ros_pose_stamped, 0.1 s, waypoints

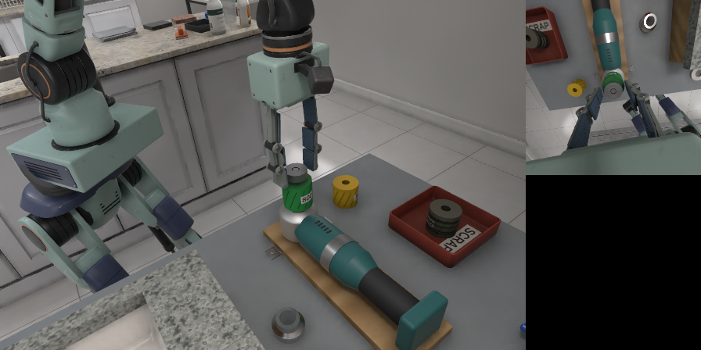R 554 -16 163, 0 1 -100, -43 -90 -1, 52. Base. Camera 742 -441 476, -42 71 -57, 89 44 -11
pose: {position: {x: 0.5540, y: -0.0164, z: 0.1634}, orientation: {x: -0.976, y: 0.218, z: 0.003, w: 0.005}}
gripper: {position: 0.0524}
base: {forward: 0.0000, left: 0.0000, turn_left: 0.000}

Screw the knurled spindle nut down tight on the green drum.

pose: {position: {x: 0.5540, y: -0.0165, z: 0.1630}, orientation: {x: -1.000, y: -0.020, z: 0.005, w: 0.004}}
base: {forward: -0.0001, left: -0.0001, turn_left: 0.000}
